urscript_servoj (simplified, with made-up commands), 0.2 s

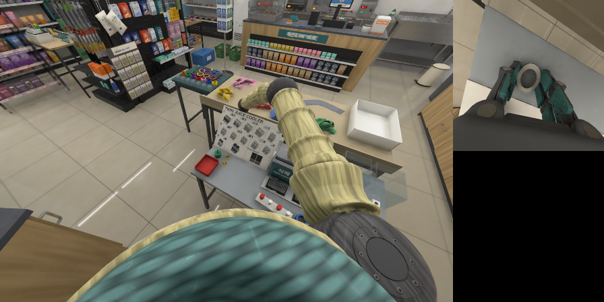R joints 93 24 19 47 -27 -49 37, 933 -466 19, 0 0 -100, -66 -75 0, 40. Torso joints 725. Base. Head -21 50. Camera 122 -28 849, 60 -23 -77, -35 -94 0
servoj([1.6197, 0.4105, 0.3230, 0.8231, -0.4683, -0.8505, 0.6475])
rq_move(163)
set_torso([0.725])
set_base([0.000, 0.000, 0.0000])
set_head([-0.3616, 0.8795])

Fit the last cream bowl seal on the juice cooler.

servoj([1.6553, 0.4164, 0.3109, 0.8609, -0.4713, -0.8467, 0.6558])
rq_move(166)
set_head([-0.3599, 0.8796])
